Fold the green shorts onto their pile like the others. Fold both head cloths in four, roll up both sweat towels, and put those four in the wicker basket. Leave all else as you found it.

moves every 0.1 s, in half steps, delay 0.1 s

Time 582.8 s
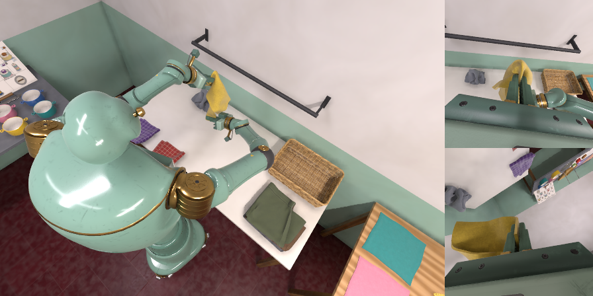C559 R491730433422535552438469428004e545674343 L498668439563557553564500423005e405679403

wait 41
R500498500503500499500 L498500499
R501496498506498496500 L495502502
R500494496511496492500 L492504503
R500490496516494490500 L488504505
R502488496523492489500 L484506505500502500500
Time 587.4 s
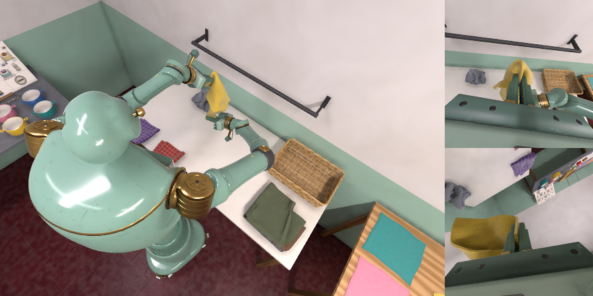C559 R492729433422535552438474426004e546674343 L497668440563557553564500423005e404680403

R502488496528490485500 L481508506
R501486494530490484500 L480510508
R499484493530488484500 L480512508500502500500
R501484494530488484500 L479512505
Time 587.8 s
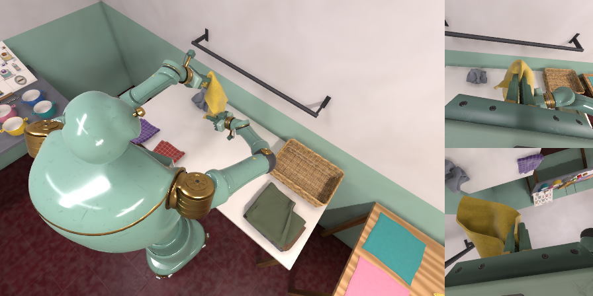C559 R492726432422532554443500418004e547675339 L493671442563557552564500423005e399682404

R501486494530490484500 L478510504500502500500
R499486493530490484500 L478510504
R499484493531488482500 L479510505
R500484491530488484500 L480510503500502500500
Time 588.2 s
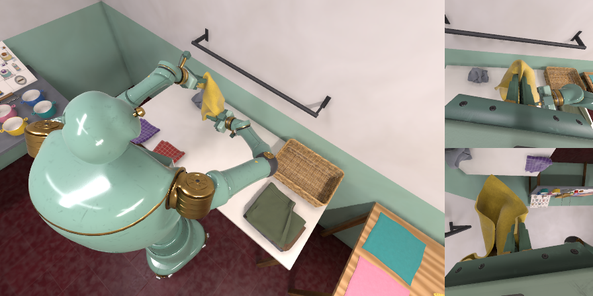C559 R492723431421529554452526416004e549676337 L488673443564557552563500422005e394685404

R499484493530488484500 L479510503
R499482493532488485500 L479510503
R499484493532490485500 L479510503500502500500
R499484493530490484500 L479510503
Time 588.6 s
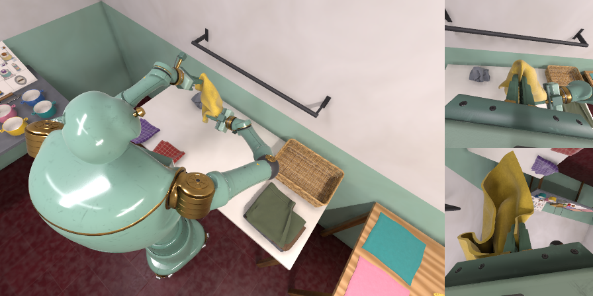C559 R492719429420526554464551422004e550677334 L483676444564557551562500422005e389687404

R497482492530488484500 L479510501
R497482492530488484500 L479510501500502500500
R497482492530490484500 L480508499500504500500
R497482492530492484500 L480510499500506500500
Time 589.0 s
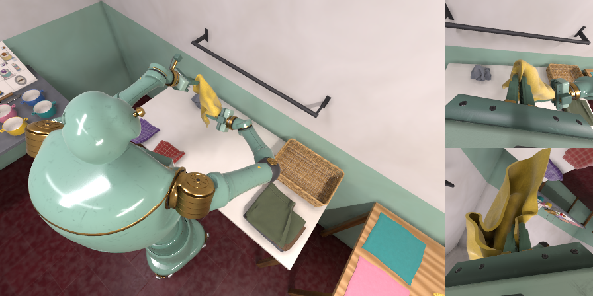C559 R492716428419524553477570432004e550678333 L479678445565557551561500421005e386689404

R497482492530492486500 L479510498501506498500
R497482492530490486500 L477508497501506498500
R496482491529490483500 L478508495500506500500
R497480492529492483500 L478510495500506500500
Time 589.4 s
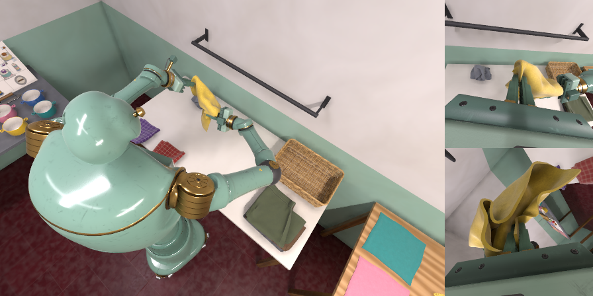C559 R492713426418521552490586449004e551678330 L475680444567556548558500419005e380691403

R496480491530490486500 L479510494
R496480491530490486500 L477508493501506498500
R496482491530492486500 L475508492501506498500
R496480491530490486500 L475508492500506500500
